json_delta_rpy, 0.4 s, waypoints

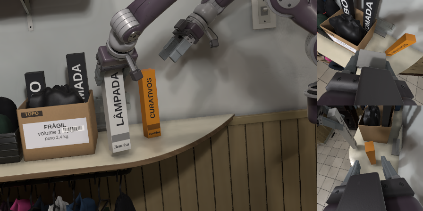R 607 74 245, 38 67 -64, 87 -49 0, 64. L 621 340 226, 66 -38 -65, -49 -87 1, 59. Camera -343 1411 449, 59 -78 -21, -81 -58 -9

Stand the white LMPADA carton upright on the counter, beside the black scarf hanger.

{"right": {"position": {"x": 0.6, "y": -0.7, "z": -0.2}}, "left": {"position": {"x": 73.7, "y": -92.0, "z": 0.4}, "rotation": {"roll": 0.4, "pitch": -0.1, "yaw": -5.8}, "grip": 0.61}}
